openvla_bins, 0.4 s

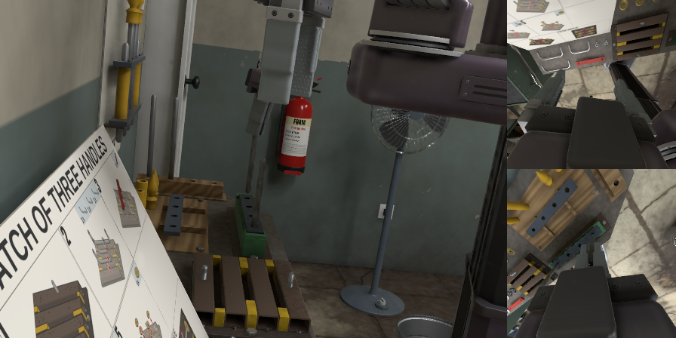R 4 -84 1210, -29 91 29, 42 -15 90, 11. L 35 -83 589, -14 96 23, 29 -18 94, 94. Camera 386, 13 -97 -23

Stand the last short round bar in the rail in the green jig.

128 132 128 128 128 128 1 128 128 128 128 128 128 255
